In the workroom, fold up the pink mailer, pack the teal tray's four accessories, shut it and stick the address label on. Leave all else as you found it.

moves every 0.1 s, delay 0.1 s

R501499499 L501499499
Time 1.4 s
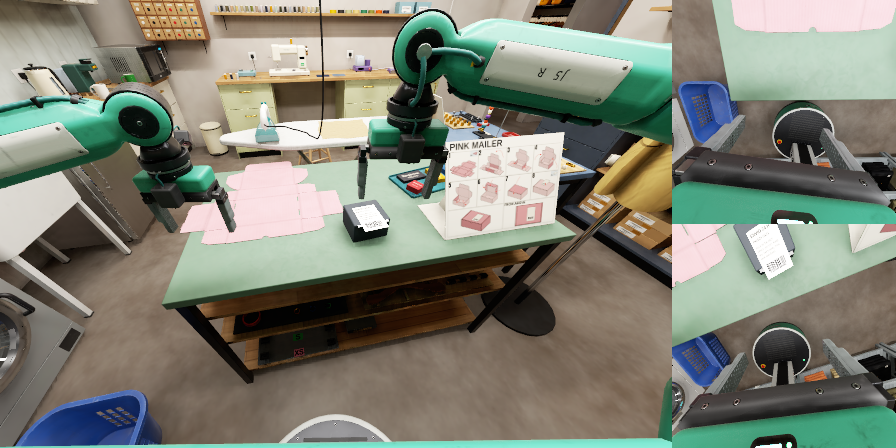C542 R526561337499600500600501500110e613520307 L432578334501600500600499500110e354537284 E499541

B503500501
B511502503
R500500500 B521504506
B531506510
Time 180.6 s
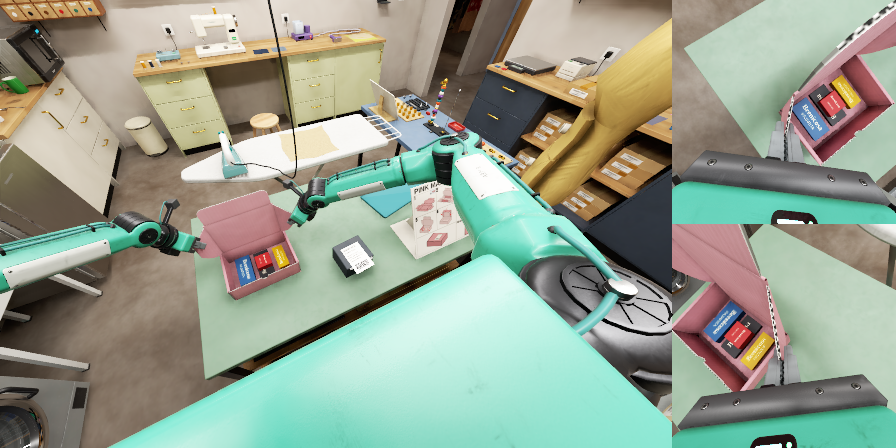C552 R457666379447582521538501593002e570584354 L390657350511591539597499475002e352562253 E475552

R490501484500526501500e491549484 L515500498500474500500e504529501
R487502482501535501500e478552481 L518500500501465501500e508544503
R485502481502539503500 L520501500504461501500e513545509
R486504483505535505500 L519503499507465501500
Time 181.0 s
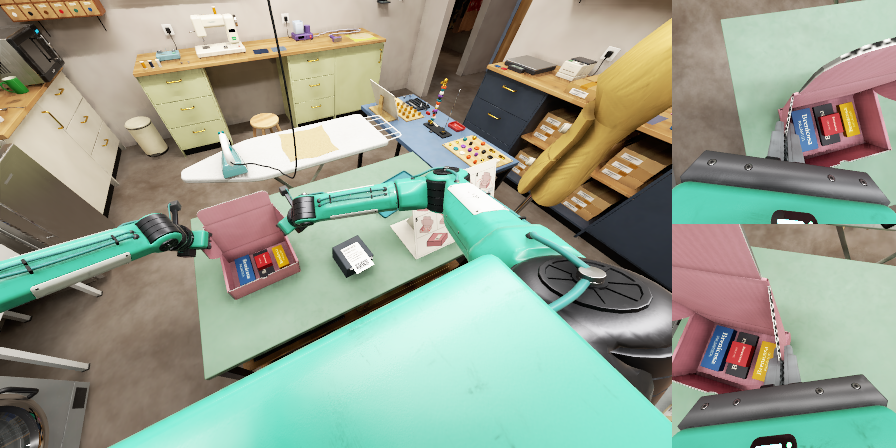C552 R453666374463581545577499564002e562604347 L396657350489591541597501523003e354577254 E475552

R489507485508526507500 L518505496511474503500
R496511485513514510500 L516508490516486506500
R502515484518504511500e502524482 L516511485520496508500
R504518484522499512500e506523482 L515515483522500511500
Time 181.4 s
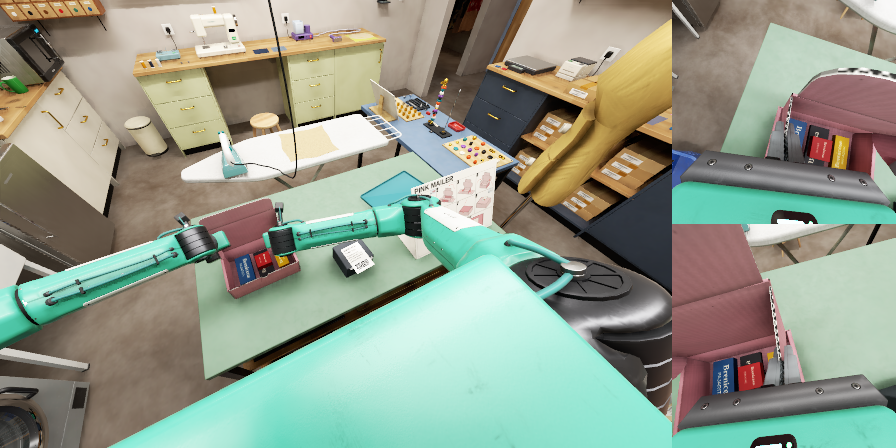C552 R451669368474567570594502534002e557617339 L401660346468579552584498555003e358588253 E475552

R504520486523498512500e505524480 L514517484523502512500
R503519488521496509500e503521482 L512517486521504512500
R503517490517494506500e502513487 L509515488516506511500
R504513493513492502500 L506511492510507510500
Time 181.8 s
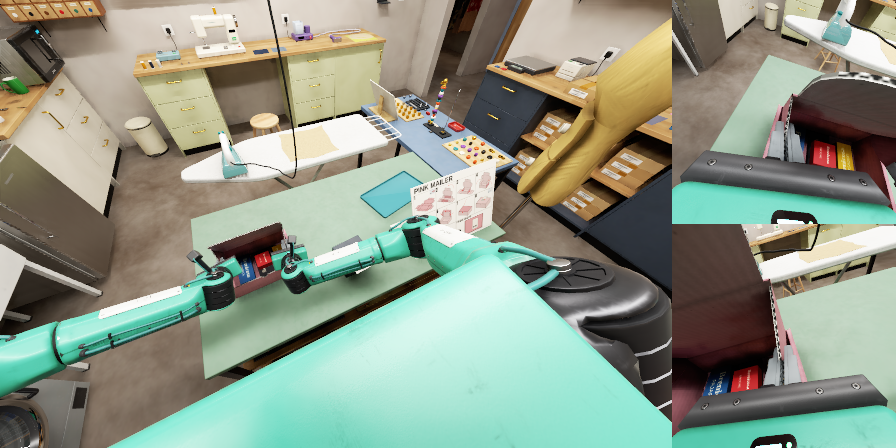C552 R453677364464534587593505537003e559626332 L405668340457552574585495552003e361601248 E475552

R504508495508492498500 L505505493505507508519
R502504496503495498500 L506499492501505505500
L508493486499502502515e496496498
L511485472499501500500e493495492
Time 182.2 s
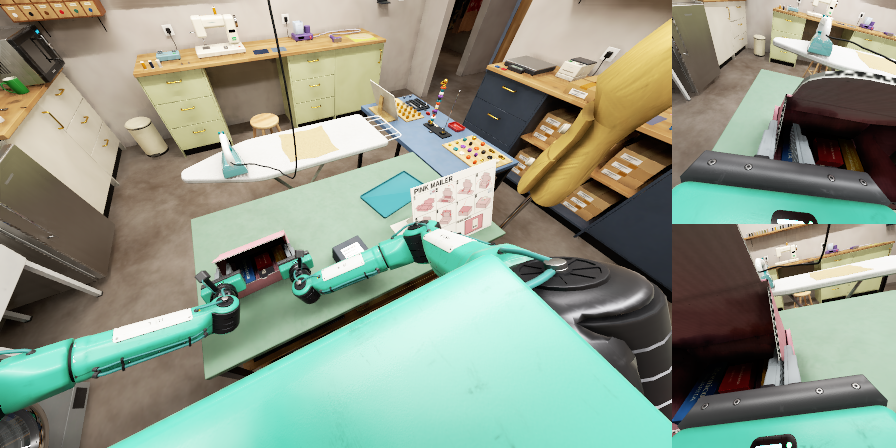C552 R454679363457524587590501544002e560626331 L406670336458542581589500546026e360602246 E475552

L507480463e487492482
L489480466498503501500e480482473
R500501498 L474478475494507503500e473466468
L475472485486516505500e469447468
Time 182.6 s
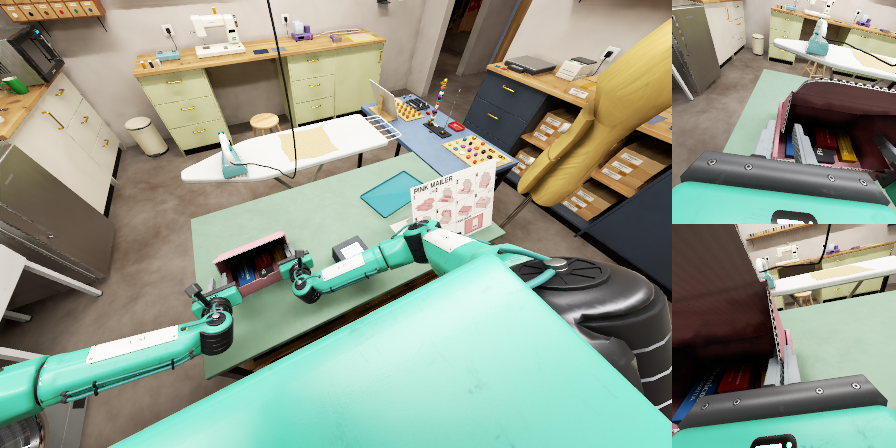C552 R454679363457524587590500544002e560626332 L403660321462545581591504540026e352594235 E475552

L483466493478524507506e471434472
R501501499 L493461501475528508500e480432483
L501460508476528507512e489439494
L507462514476527507500e497441512
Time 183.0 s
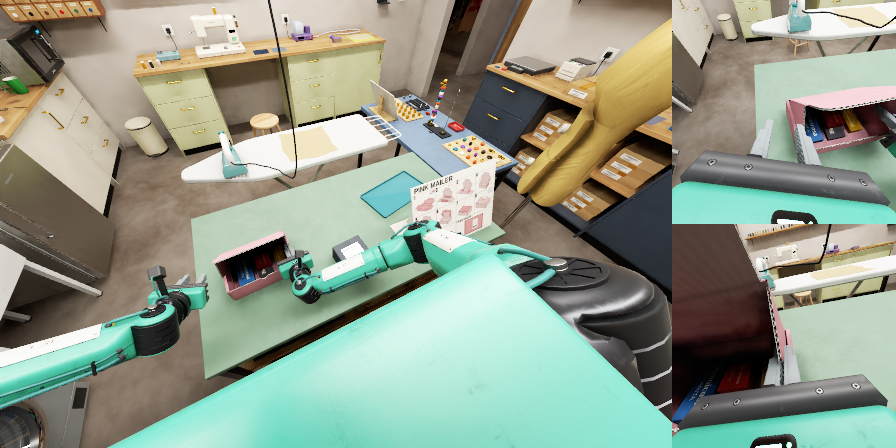C552 R454679363457524587590500544002e560626332 L399644321487569571598521498042e343566228 E475552

L510468520476527507510e507437532
L515477528476528507500e518439551
L519487534475528508511e525456560
L521495536475528508500e533473566
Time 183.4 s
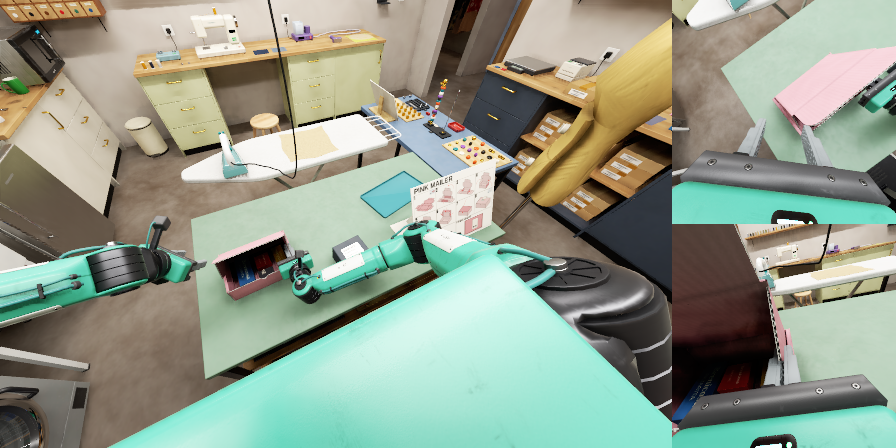C552 R454680363457524587590500544002e560627332 L404635331501587549587523456062e349543246 E475552

L522498536476528508504e538485566
L523500535476528508500
L525502531477526507500
L527503526484519504500
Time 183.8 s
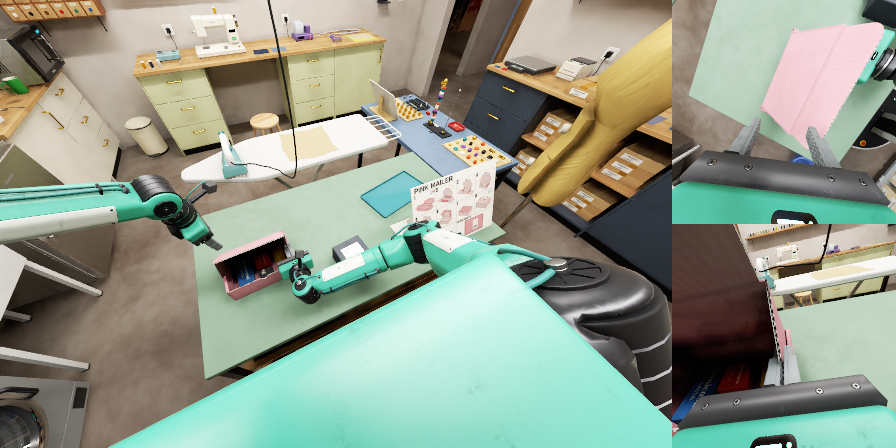C552 R454679363457524587590500544002e560626331 L413634346502599513558509419068e367540273 E475552

L525504521491511502500
L519504514
L514503508
L507502502
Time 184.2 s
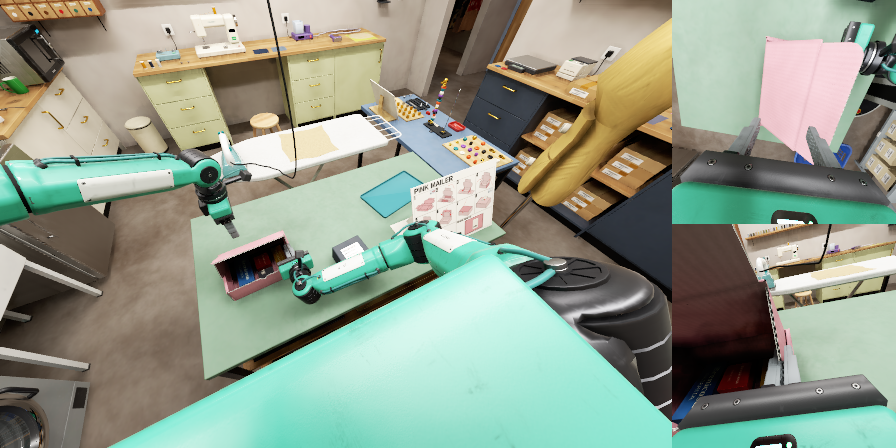C552 R454679363457524587590500544002e560626331 L424636355500600500545500411068e377544283 E475552

hold
L499499499500500500500
hold
hold
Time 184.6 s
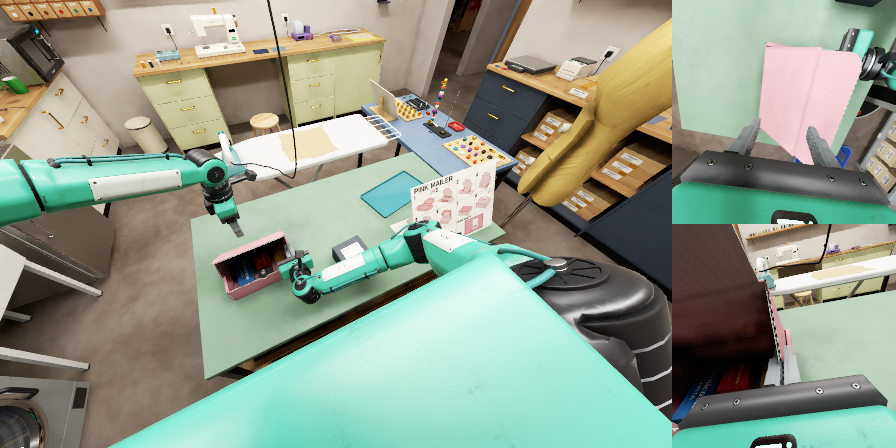C552 R454679363457524587590500544002e560626331 L424637355500600500545500411068e377544283 E475552

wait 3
L499499499
Le503497502
hold
hold
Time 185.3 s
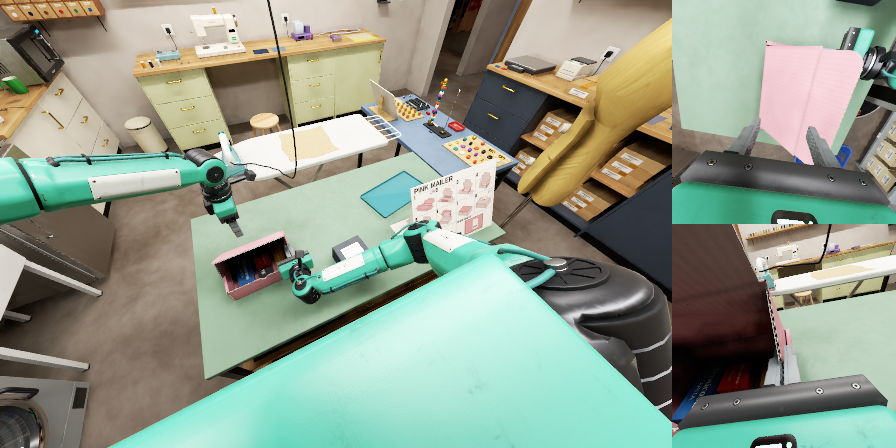C552 R454679363457524587590500544002e560626331 L424637355500600500545500411068e377543284 E475552

L502501496
L506509484
L510518473501499501500
L510519474503499502500
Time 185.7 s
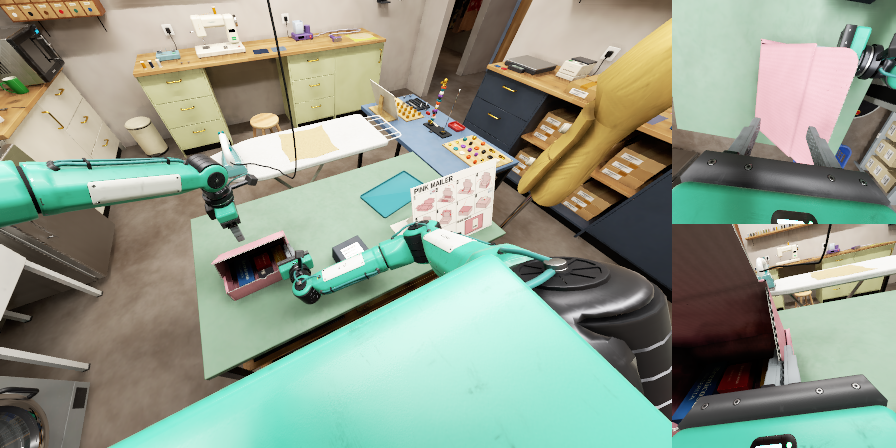C552 R454679363457524587590500544002e560626331 L427642348499600501546501411068e376544282 E475552

L508516481505500502500
L507516487507500504500
L506520489508500505500
L505523492509500505500
